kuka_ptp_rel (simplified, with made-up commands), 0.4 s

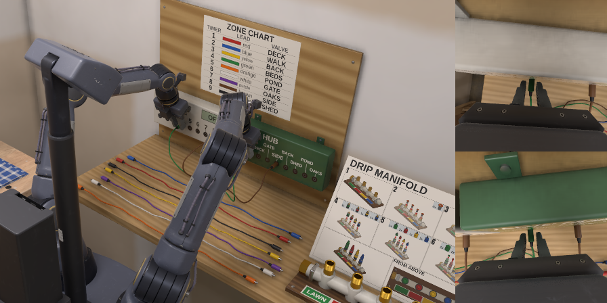R joints -22 37 4 67 -34 63 33, 619 -73 135, 43 0 -90, -1 -100 0, 21. L joints -9 30 3 71 -29 60 17, 622 202 134, 42 1 -91, 1 -100 0, 21. Torso joints 414. Base. Camera -671 -812 1026, 73 46 -52, 57 -82 7

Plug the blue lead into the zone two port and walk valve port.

R: PTP_REL {A1 -3.26, A2 -4.56, A3 -4.21, A4 3.85, A5 -1.56, A6 3.67, A7 12.09}
L: PTP_REL {A1 -5.07, A2 -3.26, A3 -4.40, A4 2.84, A5 -3.37, A6 3.20, A7 14.69}
